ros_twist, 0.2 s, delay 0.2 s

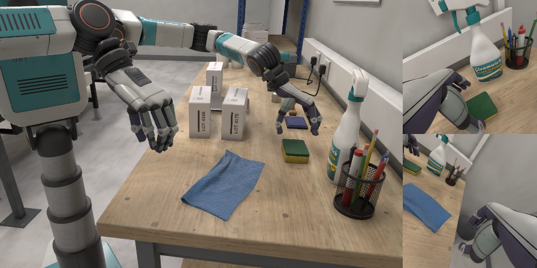R 470 111 1081, 0 0 -100, 89 45 0, 42, tips 15 19 122, 21 76 123, 4 76 123, -12 76 119, -28 78 107. L 480 549 984, 19 -18 -97, -69 -72 -1, 81, tips 15 0 122, 21 -95 122, 4 -96 123, -13 -96 120, -28 -95 102. Camera 919 -110 1319, -73 54 -42, 59 81 0

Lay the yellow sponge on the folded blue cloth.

right_twist: {linear: {x: 0.000, y: -0.002, z: 0.001}, angular: {x: 0.00, y: 0.00, z: 0.00}}
right_gripper: {position: 0.042}
right_thumb: {thumb_x: 0.000, thumb_y: 0.000, thumb_z: 0.000}
right_index: {index_x: 0.000, index_y: 0.000, index_z: 0.000}
right_middle: {middle_x: 0.000, middle_y: 0.000, middle_z: 0.000}
right_ring: {ring_x: 0.000, ring_y: 0.000, ring_z: 0.000}
right_little: {little_x: 0.000, little_y: 0.000, little_z: 0.000}
left_twist: {linear: {x: -0.001, y: -0.004, z: -0.093}, angular: {x: 0.00, y: 0.00, z: -0.02}}
left_gripper: {position: 0.081}
left_thumb: {thumb_x: 0.000, thumb_y: 0.000, thumb_z: 0.000}
left_index: {index_x: 0.000, index_y: 0.000, index_z: 0.000}
left_middle: {middle_x: 0.000, middle_y: 0.000, middle_z: 0.000}
left_ring: {ring_x: 0.000, ring_y: 0.000, ring_z: 0.000}
left_little: {little_x: 0.000, little_y: 0.000, little_z: 0.000}
